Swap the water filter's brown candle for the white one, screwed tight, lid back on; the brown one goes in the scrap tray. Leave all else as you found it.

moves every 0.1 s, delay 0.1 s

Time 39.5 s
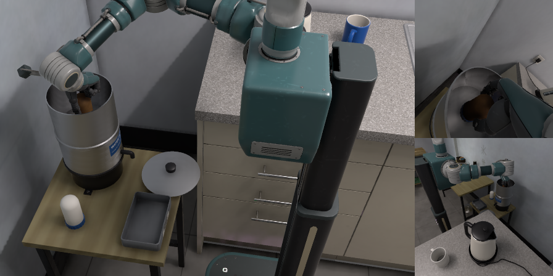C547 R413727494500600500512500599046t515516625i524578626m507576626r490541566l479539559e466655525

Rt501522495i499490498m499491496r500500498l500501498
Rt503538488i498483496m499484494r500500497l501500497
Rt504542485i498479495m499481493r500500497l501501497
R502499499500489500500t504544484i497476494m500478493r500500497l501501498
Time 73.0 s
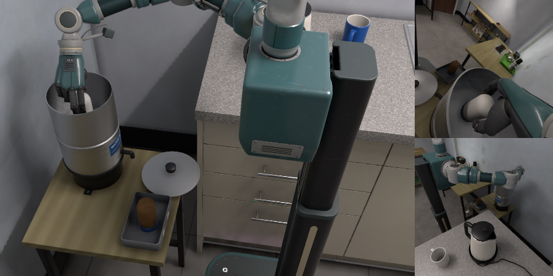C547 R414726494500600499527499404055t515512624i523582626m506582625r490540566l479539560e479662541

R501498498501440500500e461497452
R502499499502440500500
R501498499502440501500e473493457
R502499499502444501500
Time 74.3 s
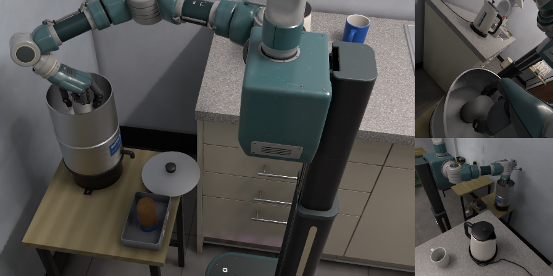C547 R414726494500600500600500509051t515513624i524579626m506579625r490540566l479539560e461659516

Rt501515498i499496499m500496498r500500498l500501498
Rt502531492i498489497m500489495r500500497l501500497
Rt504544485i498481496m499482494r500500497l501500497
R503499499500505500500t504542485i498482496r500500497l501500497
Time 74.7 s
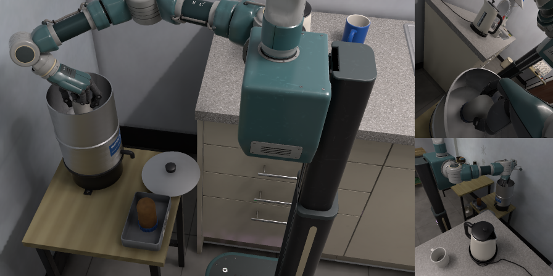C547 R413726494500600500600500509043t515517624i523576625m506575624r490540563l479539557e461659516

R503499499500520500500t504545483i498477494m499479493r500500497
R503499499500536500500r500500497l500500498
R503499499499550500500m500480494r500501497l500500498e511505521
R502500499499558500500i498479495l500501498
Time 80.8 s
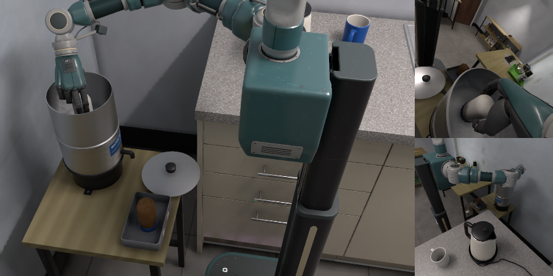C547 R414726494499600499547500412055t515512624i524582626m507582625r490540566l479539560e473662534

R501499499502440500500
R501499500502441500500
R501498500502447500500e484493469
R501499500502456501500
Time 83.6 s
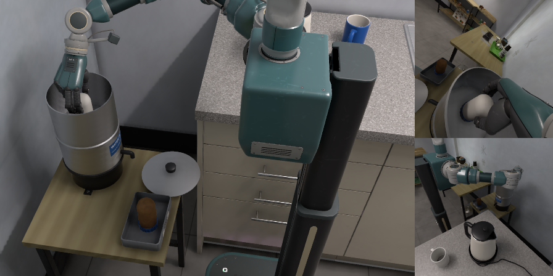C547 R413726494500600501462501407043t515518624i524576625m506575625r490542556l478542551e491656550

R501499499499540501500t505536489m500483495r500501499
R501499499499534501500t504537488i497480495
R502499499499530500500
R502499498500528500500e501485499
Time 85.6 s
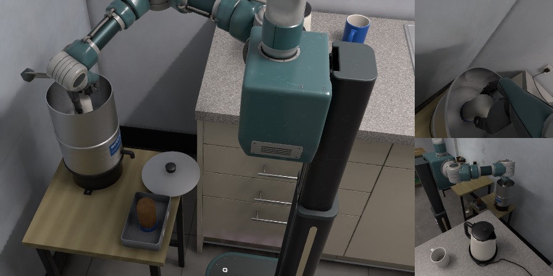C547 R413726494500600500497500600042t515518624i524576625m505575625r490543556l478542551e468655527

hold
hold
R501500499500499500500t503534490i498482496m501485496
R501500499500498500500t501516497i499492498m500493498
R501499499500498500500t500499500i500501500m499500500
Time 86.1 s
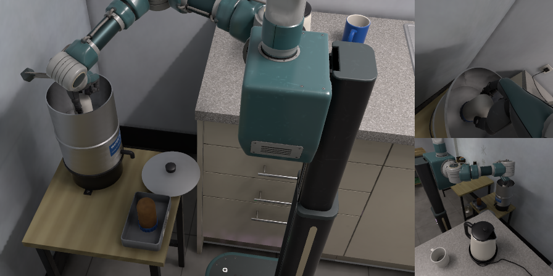C547 R414726494500600500497500600043t516518624i524576625m506575625r490543556l478542551e468655527

R501500499500498500500m499501500e501496501
R501500499500495500500t499499500i500501500m500502500
R501499499500491500500t499499500i500502500m500502500
R501499499500480500500t500497500i500504500m500504500
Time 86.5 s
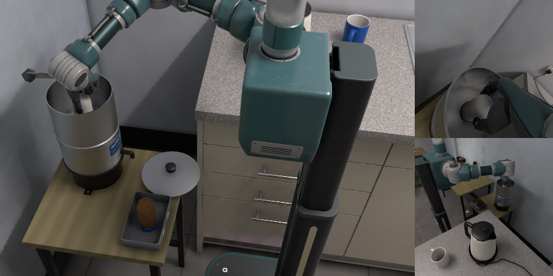C547 R414726494500600500492500600047t516515624i524578625m505577625r490543556l478542551e468653528

R501499499500467500500t500494500i500506500m501506500r500498504l501498502
R501499499500454501500t500496500i500503500m501504500r500499504l501498505e523490528
R501499500500446501500t500499500m501501500r500498507l500499504
R501499499500442500500l500499503e535492535
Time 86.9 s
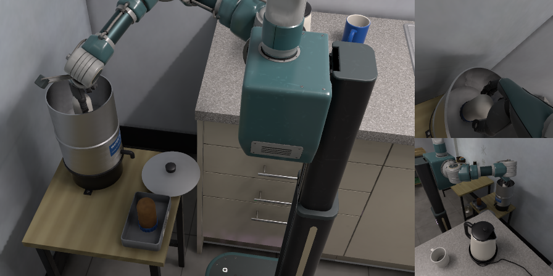C547 R414727494500600500443500582057t515510624i524583625m506582625r490541560l479540554e477650538

R501499499500441500500t500501500r500499505l500500502
R501498499500442501500r500500502e537494529
R501499499500445501500r500500502l500500502
R500498499500451501500
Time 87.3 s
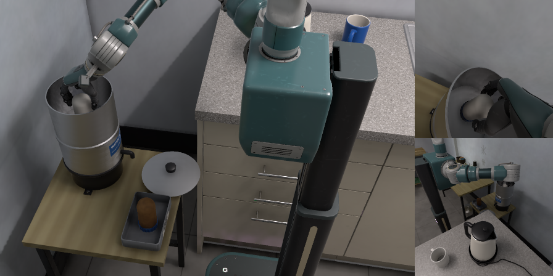C547 R414726494501600500401501512056t515511624i524583625m506582625r490540565l478540557e491647550

R500499499499457501500e513489507
R500499499499464501500l501500501
R499498499500470501500l501500501
R499499500500472500500e501515503
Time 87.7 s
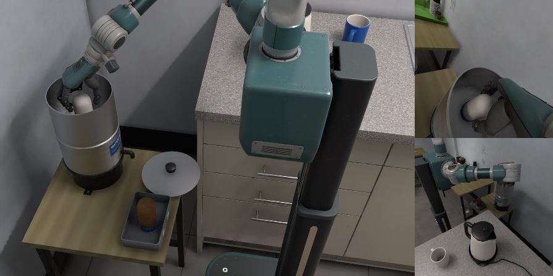C547 R414726494500600500411500455056t515511624i524583625m506582625r490540566l479539559e494643551

R500499500500471500500e503531506
R502501500500469500500
R502500500500464500500
R501499498500458500500
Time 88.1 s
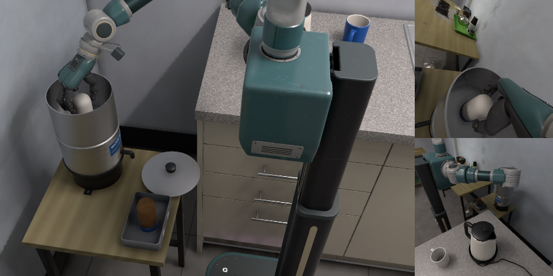C547 R414726494501600500438500422056t515511624i524583625m506582625r490540566l479539559e494655552

R501500497500451500500
R501500497500444501500
R501500498500441501500e461512466
R502499498501440500500
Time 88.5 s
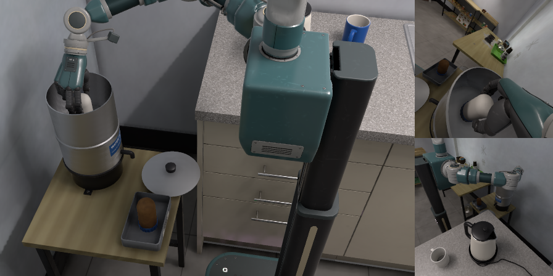C547 R413726494500600499506499400056t515511624i524583625m506582625r490540566l479539559e481662543

R502499498501440500500e459500454
R502499498501440500500e462496452
R501499499502440500500
R501499499502441501500e474496459
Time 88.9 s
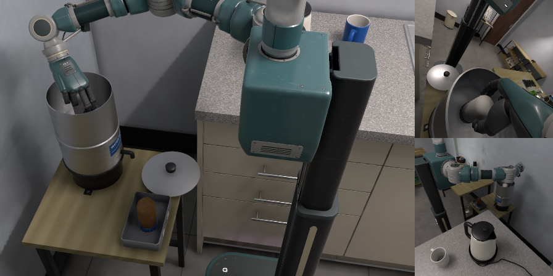C547 R414726494500600498580499439056t515511624i524583625m506582625r490540566l479539559e466662525

R501499500502447500500
R501498501502456500500
R501499500502472500500e494495487
hold
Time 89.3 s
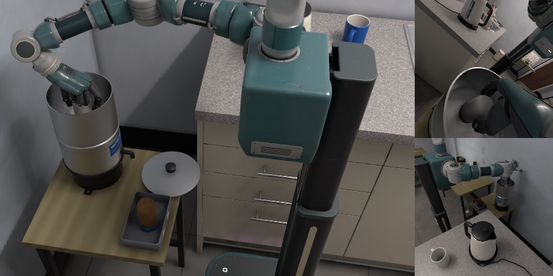C547 R414726494501600499600499505056t515511624i524583625m506582625r490540566l479539559e461660517

R501499500501498501500
hold
R501499499
Rt500502500i500498500m500499500
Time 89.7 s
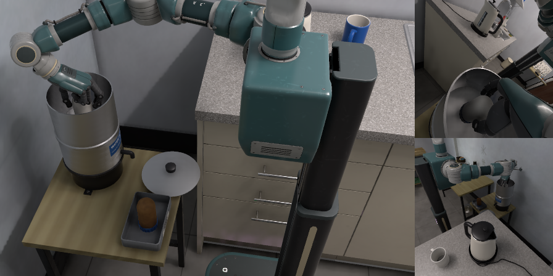C547 R414726494500600500600500510056t515511624i524582625m506582625r490540566l479539559e462659517

Rt500507500i500493500m500493500
Rt500512500i500488500m500489500
Rt500508499i499497499m500497499r500500499
Rt501522496i498492499m500494498r500500497l500500498
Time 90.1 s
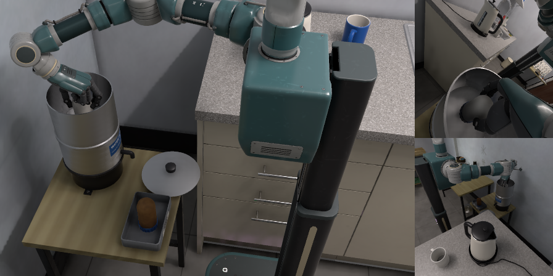C547 R413726494500600500600500510046t515515625i524577626m506575625r490540566l479539559e461659516

Rt503538488i498484496m500486495
Rt504543485i498480495m500483494r500500497l501500497
R503499499500512500500t505545483i498476494m499480493r500500497
R503499499500527500500m499479493r500500497l501501498
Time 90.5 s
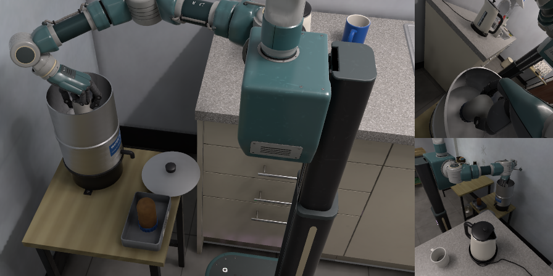C547 R413726494500600500600500504043t515518624i524576625m506575624r490540562l479539556e462659517

R502500500500541500500r500500497l500500498e507507513
R502500500500551500500r500500497l500500498
R502500500499557500500t506543484m500481494l500500498e519505533
R502500500499558500500t506541485i497478495m500482494r500501498l500501498
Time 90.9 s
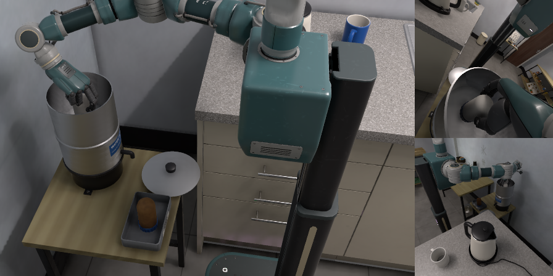C547 R413726494499600500574501433042t514518624i524576625m505575625r490540559l479540553e467661527

R502500500499558500500t506539486i497479495l500501498e532499542
R502500500499558500500t506538487i498480495m500483494r500501499
R502500500499558500500t506537488m500483495r499501499l500501499
R501500500499557500500e540493535
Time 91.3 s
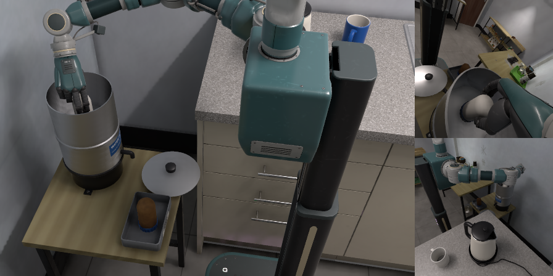C547 R413726494500600500511500401043t514518624i524576625m505575625r490541557l478541551e482660544

R501499500499554500500
R501499500500551500500t506536488r500502499
R501499500500544501500e519480512
R502499499499538501500
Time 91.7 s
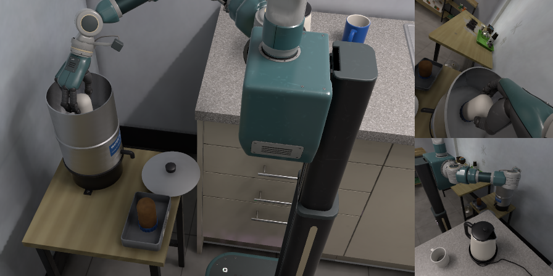C547 R413726494501600501443501418043t516518624i525577625m506575625r490543556l478541551e494654552

R502499499499533501500t504537487i497479495
R502499499499530500500
R502499498500529500500e500490499
R502499498500529500500t504538487i497478495m500482494
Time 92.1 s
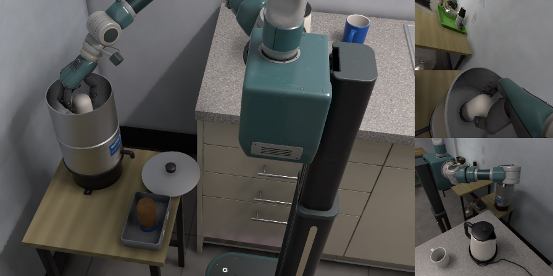C547 R414727494501600500413501451043t516518624i524577625m506575625r490543556l478541551e495646552

R502499498500531500500
R502499498500536500500
R501499498500542500500
R501500498500548500500e477506485
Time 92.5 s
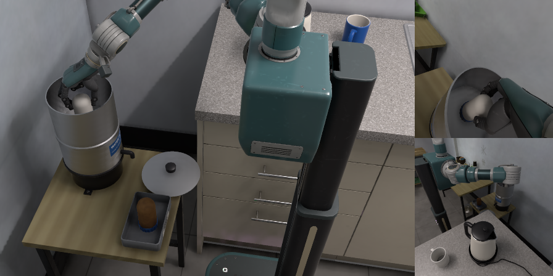C547 R414727494501600500400501500043t516518624i524577625m506575625r490543556l478541551e492649551

R501500498500553500500
R501500498500556500500e464504471
R501500498500557500500
R501500498501557500500e465508465
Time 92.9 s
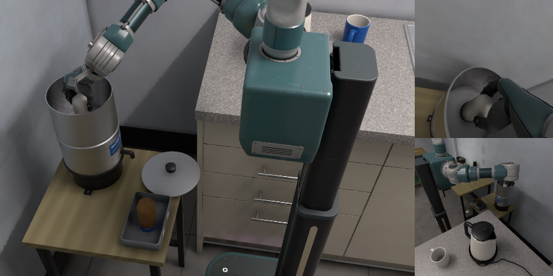C547 R414727494500600499429500570043t515518624i524577625m506575625r490543556l478541551e479651540

R501500499500557499500
R502500499500553499500e475512469
R502500499500545499500
R503500499500531499500t513536488i497480495
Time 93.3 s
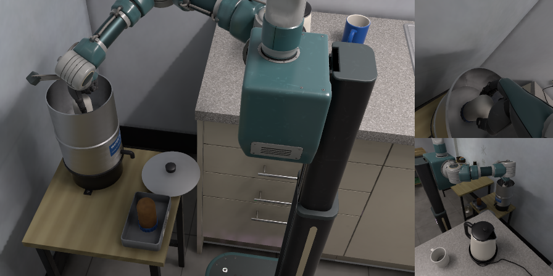C547 R413727494499600500494500600041t504519623i526575625m507576625r490543556l478541551e468655528

R504499499500515499500t519534490i496482496
R505499499t523532491i495484496m498482494
Rt524530492i495485497m498483495
Rt522528493i495486497m498485495
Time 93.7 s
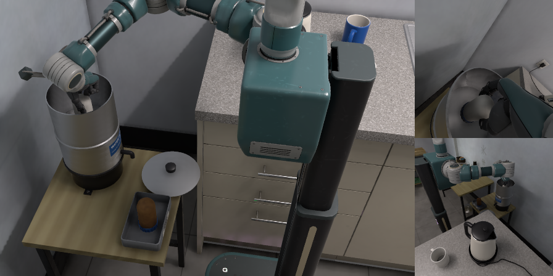C547 R413727494499600500505500600041t503519623i527575625m507576625r490543556l478541551e467656526

Rt512513499i497493499m499493498
R502499499t498500500i500499500m501500500
R502498499t498500500i500501500m500501500
Rt499500499m500502500
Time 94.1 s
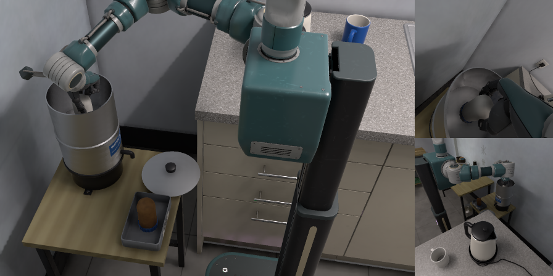C547 R414726494500600500506500600044t503517623i528576625m508577625r490543556l478541551e467656526

R501498498t500499499i500501500m500503500
R501498498t500497500i500502500m500503500
R501492499t505491501i498508500m500507500r500498504l500499503e499490498
R500483499t509493501i497508499m499505500r500499504e499480497
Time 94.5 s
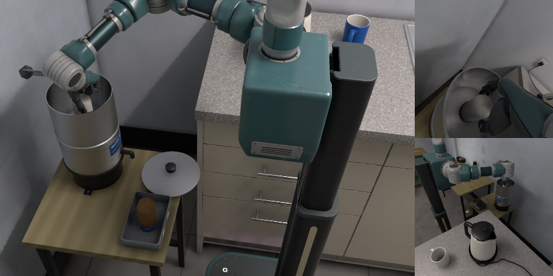C547 R414724494500600500507500600056t505512623i526582625m508583625r490542558l478541553e467655526

R501470498500498500500t509497501i497504500m499502500r500497504l501497504e502473500
R501457498500496500500t507500501i498498500m499498500r500499505l501499504e505462500
R511453498500494500500l501499504e511452503
R528458496500493500500t502501500r500501503e518455509
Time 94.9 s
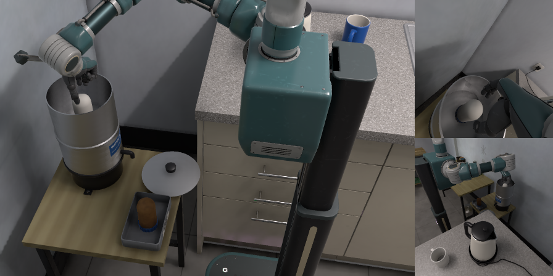C547 R416708494500600500500500600057t514510624i524582625m506582625r490540564l479539558e469639526

R544472495500492500500t501501500r500500502l500500502e522464514
R554488495500492500500r500500502e523477518
R559498494500493499500e521488520
R560501494500493499500e518495518
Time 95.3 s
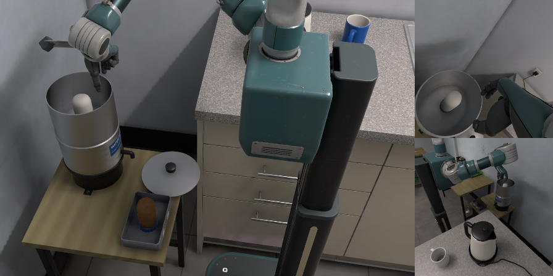C547 R436703492499600500491500600056t514511624i524582625m506582625r490540566l478539559e479628533

R558505493500493499500e515500517
R555514493500492499500e509506512
R546529494500492499500e500513507
R533544496500493499500
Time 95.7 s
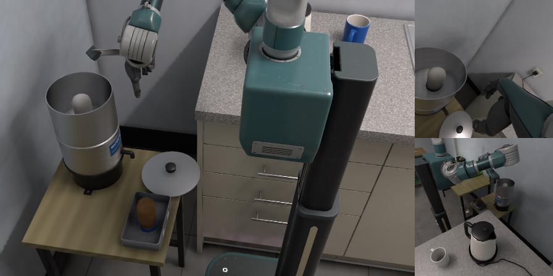C547 R460711490500600500478500598056t515511624i524582625m506582625r490540566l478539559e482629538

R524553497500494500500e486537500
R519556497500494500500
R519556497500493500500
R519556498500493500500e491549497
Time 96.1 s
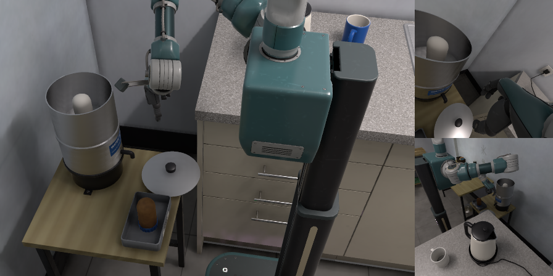C547 R466731489500600500470500596056t515511624i524582625m506582625r490540566l478539559e475646536

R518557498500494500500
R515557499501495500500e508567506
R510557499501496500500e519571511
R506557500500497500500e525565509
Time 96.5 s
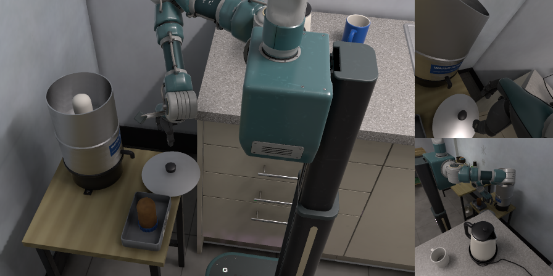C547 R472755489501600500463500593056t515511624i524582625m506582625r490540566l478539559e477672537

R502550500e524551505
R501540500500498501500e523540504
R500525500e517525503
R501511500
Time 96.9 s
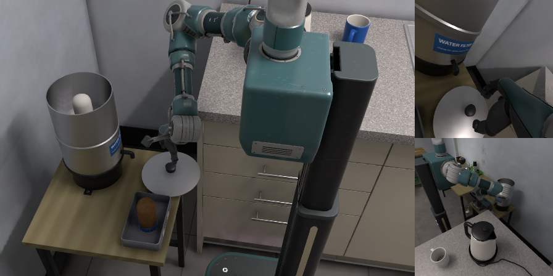C547 R473773489500600500460500592056t515511624i524582625m506582625r490540566l478539559e486690538

hold
R500499499
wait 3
R500499499
hold
hold
R500501499
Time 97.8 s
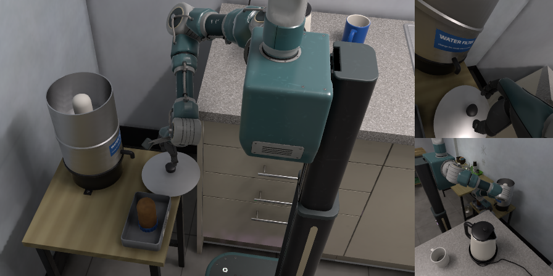C547 R472773489500600500461500592056t515511624i524582625m506582625r490540566l478539559e486690538

R501509500t500501500e506507501
R502519500t501512499i500494500m500495499r500500499l500500499e511516500
R502526501t500502500i500498500m500498500r500499500l501500500e513520499
R501528500t501508500i500496500m500496500r500499500e515522498
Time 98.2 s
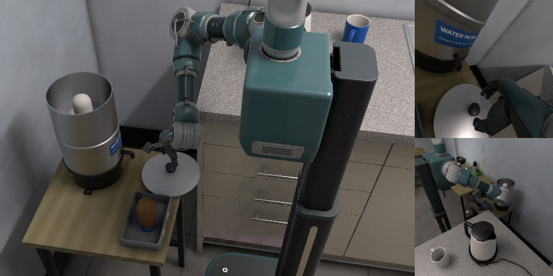C547 R473780489500600500461500592046t515518624i524579625m506579625r490540565l479539559e489695538

R501523500t501521496i499488498m500489498r500500498l500501498e512517497
R502516499t500503500i500498500m500499500r500501500l500500501
R501507499t499492501i500503501l500500501
Rt499486502i500506501
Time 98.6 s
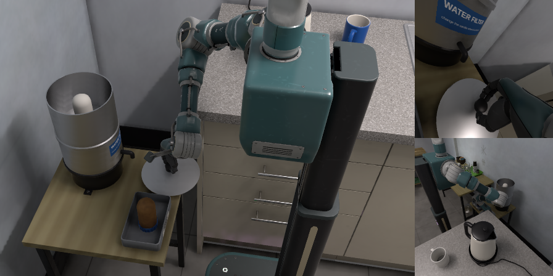C547 R473787489500600500461500592038t515522624i524576625m506576625r490540565l479539559e493700537

Rt500493501i500502500m500502501r500500501
R501500499t500498500
Rt500506500i500497500m500498501
Rt500511500i500491500m500492500
Rt500513500i500488500m500487500
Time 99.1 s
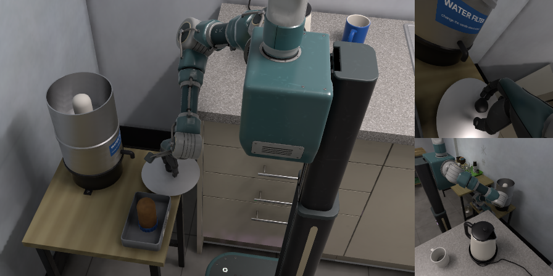C547 R473788489500600500461500592042t515519625i523576625m506577626r490540566l479539559e493700537

Rt500507500i500488500m500487500
Rt501503499i500500499m500500499r500500499
Rt501512496i499499498m500500497r500500497l500500498
Rt502521493i499496497m499497496l501500497
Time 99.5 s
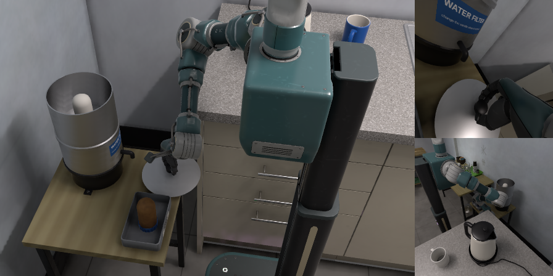C547 R473788489500600500461500592028t515527624i524570625m506569625r490540565l479539559e493700537

Rt502518494i499492498m499493497r500500497
R500498499t501517495i499488498m500489497r500500497l501501497
R500491499t501516495r500500497
R500482499r500500497l500500498
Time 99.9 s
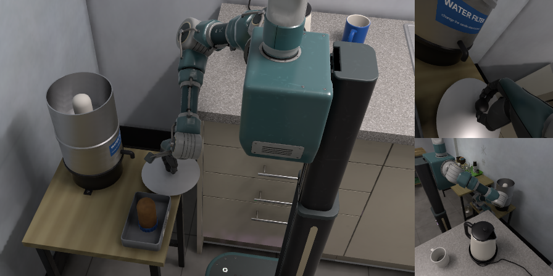C547 R473787489500600500461500592025t515529624i524570625m506569625r490540562l479540555e493700537

R500469499501500499500r500500497l500500498
R500457499e497480511
R500447499501500497500m499491497r500501497l500501498e495475512
R500443498501500496500e495474512
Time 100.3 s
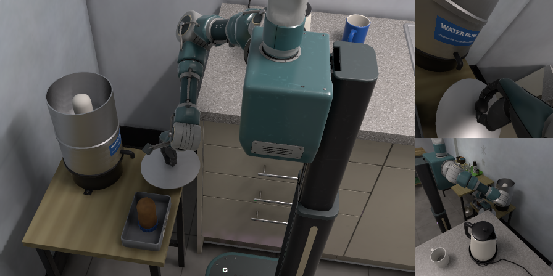C547 R473773489501600500461500592025t515528624i524569625m507569625r490540559l479540553e492693541

R499441498501500495500e495475509
R498441498501500495500r499501499l500501499e492472507
R496441498501500495500e485461504
R495442498501501496500e481450501
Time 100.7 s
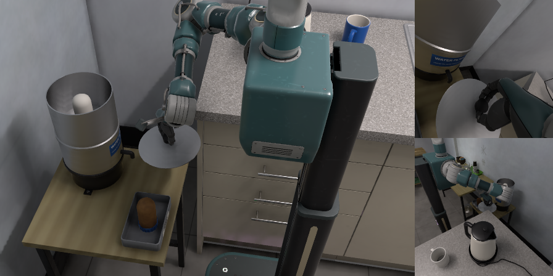C547 R472748489508600501460502592025t515528624i524569625m506569625r490542556l478541551e488680544

R493441498501501497500r500502499e483443500
R493441498501500497500e489443500
R493441499501500497500
R493442499500500497500e502442500
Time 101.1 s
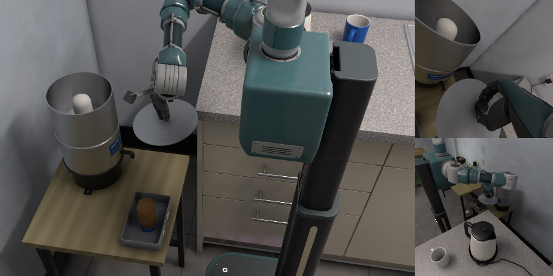C547 R469724490512599503461502592025t515528624i524569625m506569625r490543556l478542551e482658544

R491442499500500499500e507434499
R487445499500500501500e513433497
R472460500499500503500e514446495
R456476502499500504500e510457491
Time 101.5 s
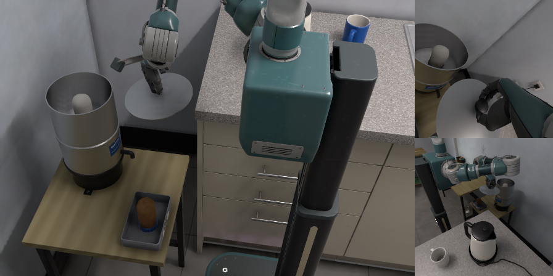C547 R465701490513599503461502592025t515528624i524569625m506569625r490543556l478542551e486632542

R446489504499500505500e502473489
R443496504499500505500e495489490
R443499504499500505500
R443500504500500505500
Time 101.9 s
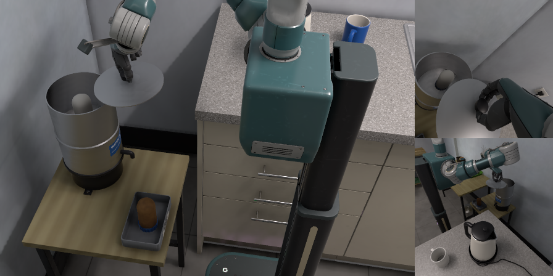C547 R442697492507600501461502592025t515528624i524569625m506569625r490543556l478542551e484625537

R444500504500500505500
R447502503500500505500e484507487
R460509502500500504500e486508489
R474515501e488511492
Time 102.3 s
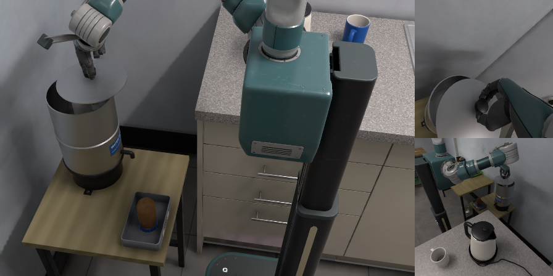C547 R419698494501600500461500592025t515528624i524569625m506569625r490543556l478542551e478628532

R488512500e493510497
Re498503499
hold
hold
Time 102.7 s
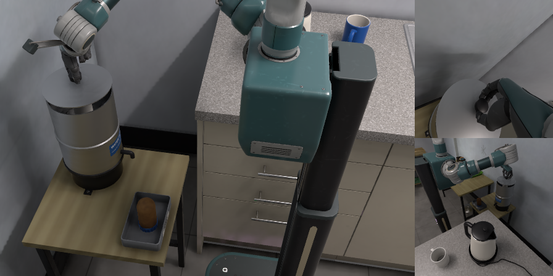C547 R413702494500600500461500592025t515528624i524569625m506569625r490543556l478542551e476629531

hold
R501500499
R501501499
hold
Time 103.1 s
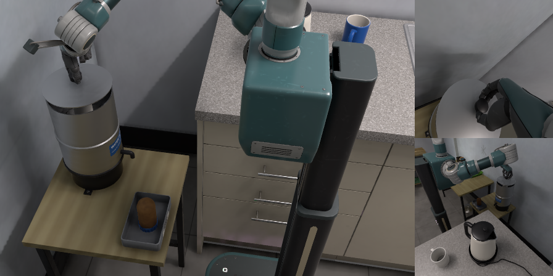C547 R414702494500600500461500592025t515528624i524569625m506569625r490543556l478542551e476630531

Ri498489497m501492498
hold
hold
R501505498
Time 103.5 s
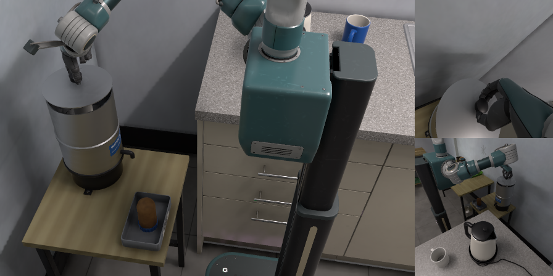C547 R414702494500600500461500592025t515528624i524569625m507569625r490543556l478542551e476630531

R501512497
R501514497
R501512498
R501507498
